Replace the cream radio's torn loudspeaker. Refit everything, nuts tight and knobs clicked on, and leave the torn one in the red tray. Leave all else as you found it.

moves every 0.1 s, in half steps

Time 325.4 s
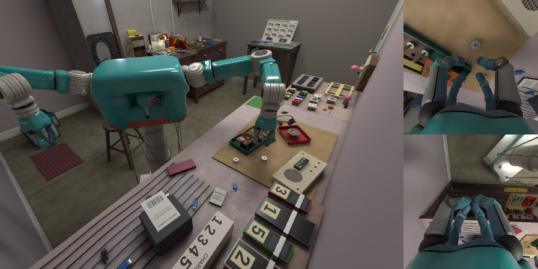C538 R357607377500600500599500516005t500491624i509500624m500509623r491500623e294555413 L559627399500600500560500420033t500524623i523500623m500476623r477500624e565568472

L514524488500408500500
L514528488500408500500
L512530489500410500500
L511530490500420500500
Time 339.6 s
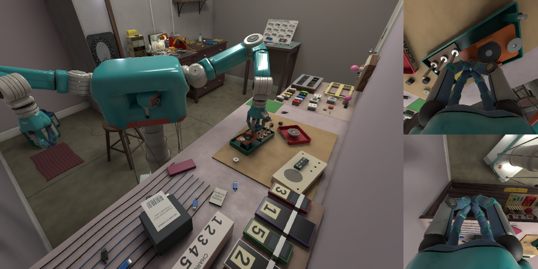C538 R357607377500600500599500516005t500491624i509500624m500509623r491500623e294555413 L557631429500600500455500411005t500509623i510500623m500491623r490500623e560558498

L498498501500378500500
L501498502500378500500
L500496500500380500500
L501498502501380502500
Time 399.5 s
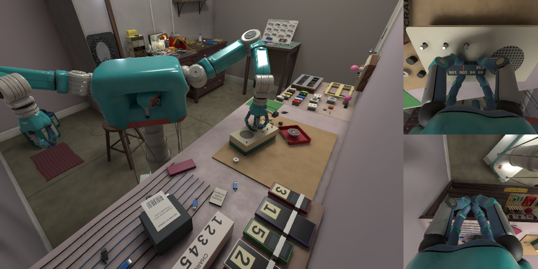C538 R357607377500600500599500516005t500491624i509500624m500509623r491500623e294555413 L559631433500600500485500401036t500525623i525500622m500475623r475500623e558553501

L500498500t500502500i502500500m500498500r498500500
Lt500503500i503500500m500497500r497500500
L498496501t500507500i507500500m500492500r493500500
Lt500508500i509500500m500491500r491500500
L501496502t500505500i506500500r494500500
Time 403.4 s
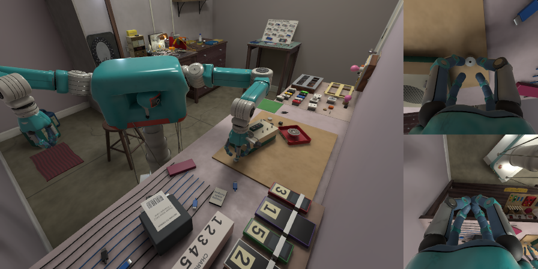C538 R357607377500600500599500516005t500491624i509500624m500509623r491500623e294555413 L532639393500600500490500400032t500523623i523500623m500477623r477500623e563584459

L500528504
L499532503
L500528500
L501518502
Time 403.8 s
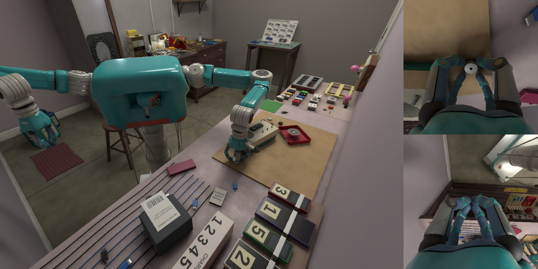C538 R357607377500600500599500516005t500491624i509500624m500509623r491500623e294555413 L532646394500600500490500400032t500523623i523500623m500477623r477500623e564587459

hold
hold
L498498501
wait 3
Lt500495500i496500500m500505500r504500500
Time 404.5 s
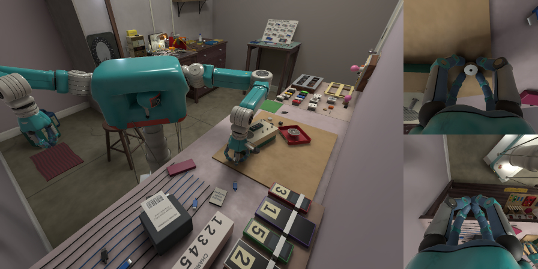C538 R357607377500600500599500516005t500491624i509500624m500509623r491500623e294555413 L532646394500600500490500400032t500523623i523500623m500477623r477500623e564587459

hold
Lt500494500i495500500m500505500r505500500
Lt500494500i495500500m500505500r505500500
Li495500500m500505500r505500500
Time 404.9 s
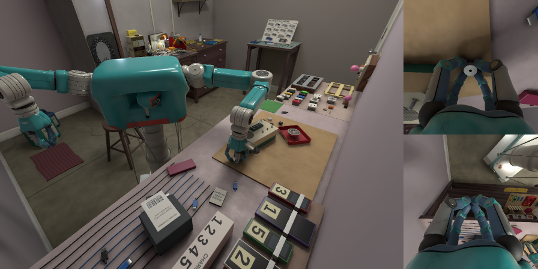C538 R357607377500600500599500516005t500491624i509500624m500509623r491500623e294555413 L532646394500600500490500400020t500516624i518500623m500482624r482500623e564587459

Lt500499500i499500500m500502500r501500500
Lt500494496i492500496m500509495r507500496
Lt500489493i485500492m500516491r514500492
Lt500486492i482500490m500520489r518500490
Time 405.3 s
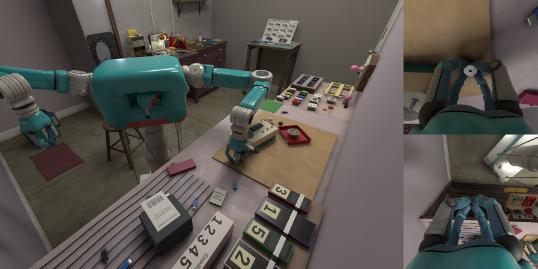C538 R357607377500600500599500516005t500491624i509500624m500509623r491500623e294555413 L532646394500600500490500400018t500515623i516500622m500484623r484500622e564587459

hold
L500492500
L501484502
L501470502
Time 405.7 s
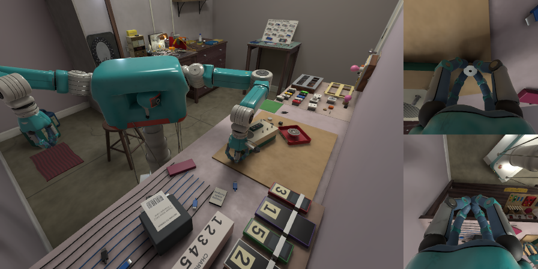C538 R357607377500600500599500516005t500491624i509500624m500509623r491500623e294555413 L532644394500600500490500400017t500515623i516500622m500484623r485500622e564587459

L498454501
L501444502499496498500
L503442505500488500500
L506446508500470500500
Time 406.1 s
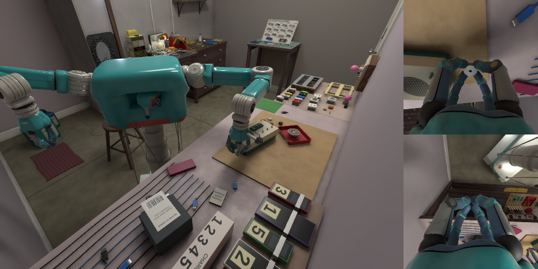C538 R357607377500600500599500516005t500491624i509500624m500509623r491500623e294555413 L533633394500600499497499400017t500515623i516500622m500484623r485500622e564582460

L510454511500448500500
L513460516500430500500
L515464517501420502500e503476519
L516472519501416502500e502472521
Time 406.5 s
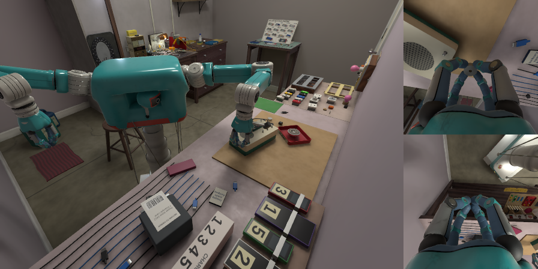C538 R357607377500600500599500516005t500491624i509500624m500509623r491500623e294555413 L536625397500600499548500412017t500515623i516500622m500484623r485500622e564578463

L516480519500414500500e503480523
L515488519502412499500e504486525
L516490519501412502500e503488523
L516494519501414502500e503490523
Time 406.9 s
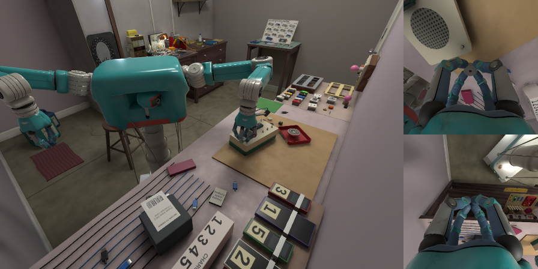C538 R357607377500600500599500516005t500491624i509500624m500509623r491500623e294555413 L539623401500600499591500459017t500515623i516500622m500484623r485500622e565574468

L516496519500414500500
L516498519500412500500
L517496520501412502500
L516496519501418502500
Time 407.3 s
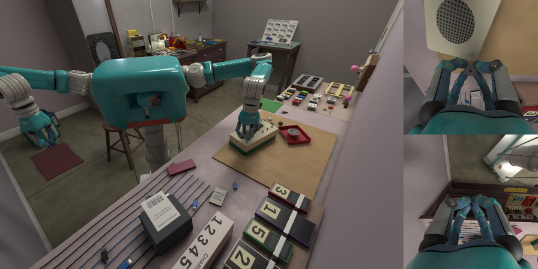C538 R357607377500600500599500516005t500491624i509500624m500509623r491500623e294555413 L543623405500600500597500522017t500515623i516500622m500484623r485500622e565571473

L513496516500426500500
L509496513500442500500
L506496508500466500500
L505498504500484500500
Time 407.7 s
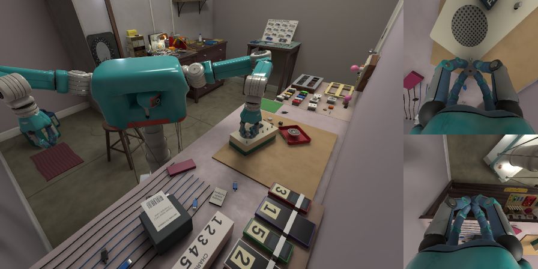C538 R357607377500600500599500516005t500491624i509500624m500509623r491500623e294555413 L545623407500600499583500555017t500515623i516500622m500484623r485500622e565570477

L501498502
hold
Li483500490m500519489r516500492
L498498501500500500500
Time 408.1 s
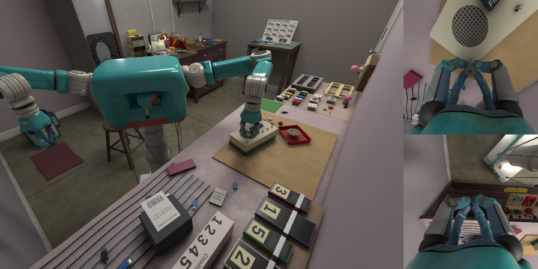C538 R357607377500600500599500516005t500491624i509500624m500509623r491500623e294555413 L545623407500600499583500556017t500515623i515500622m500484623r484500622e565570477

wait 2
L501496502
hold
L501498502500490500500
L501502502500472500500
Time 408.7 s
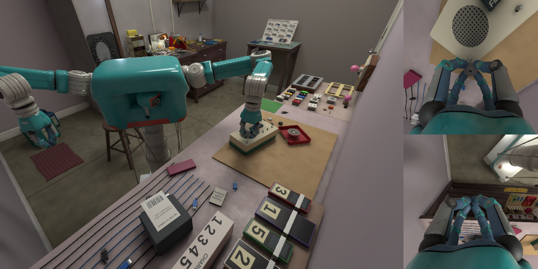C538 R357607377500600500599500516005t500491624i509500624m500509623r491500623e294555413 L545623407500600500581500559017t500515623i515500622m500484623r484500622e565570477

L499506503500458500500
L499510503501452502500
L498514501501460502500
L500518500500478500500
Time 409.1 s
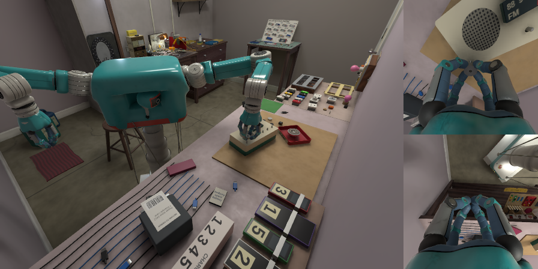C538 R357607377500600500599500516005t500491624i509500624m500509623r491500623e294555413 L545626407500600500559500581017t500515623i515500622m500484623r484500622e566570477

L500516500
L499510503
L499508503
L501508502
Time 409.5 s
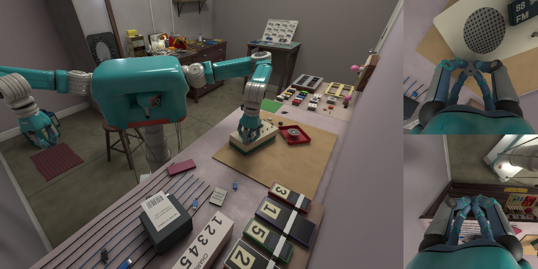C538 R357607377500600500599500516005t500491624i509500624m500509623r491500623e294555413 L545629407500600500556500583017t500515623i515500622m500484623r484500622e566571476

L501508502
hold
L499498503
hold
hold
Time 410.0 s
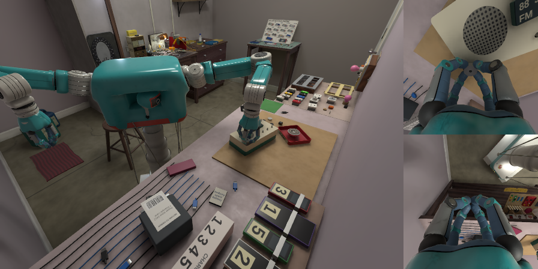C538 R357607377500600500599500516005t500491624i509500624m500509623r491500623e294555413 L545630407500600500557500582017t500515623i515500622m500484622r484500622e566572476

L501502502500550500500
L501506502500600500500
L499506503500620500500
L499502503499620498500e499498498
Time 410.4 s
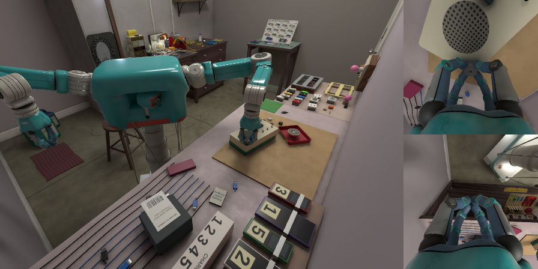C538 R357607377500600500599500516005t500491624i509500624m500509623r491500623e294555413 L545631407500600500593500538017t500515622i515500622m500484622r484500622e566572476

L499502503499622498500
L499502503500622500500i484500492
L499502503500622500500
L499502503500620500500
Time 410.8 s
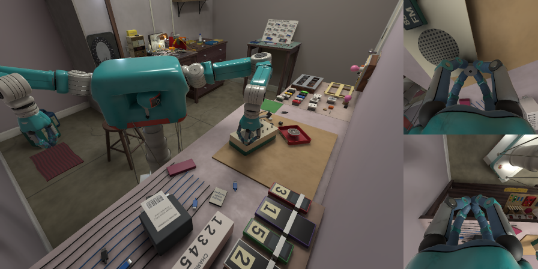C538 R357607377500600500599500516005t500491624i509500624m500509623r491500623e294555413 L545631407500600500587500451017t500515623i515500622m500484622r484500622e566572476

L500502504500620500500
L500502504500622500500
L500502504499622498500
L500502504499622498500e499498498
